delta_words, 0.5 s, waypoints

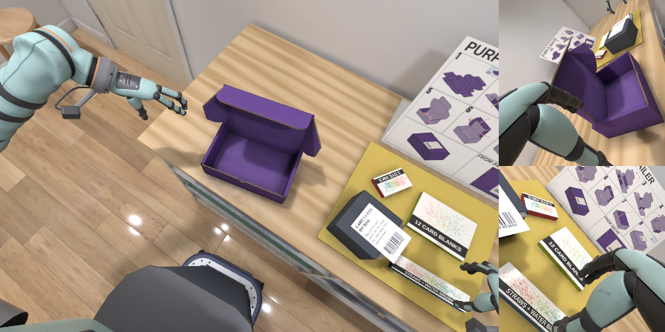R 434 526 -44, 0 100 -1, 54 1 84, 61, tips 12 2 105, 18 76 106, 4 76 105. L -186 448 308, 21 98 1, -98 21 -6, 81, tips 13 8 104, 18 -85 106, 4 -87 105. Base. Camera 1440, 1 93 38, 100 -1 0

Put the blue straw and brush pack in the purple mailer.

R left 3 down 31 away 1 close 1t501500500i500501500m500499500 L right 0t501500500i500498499m499500500 B500500500
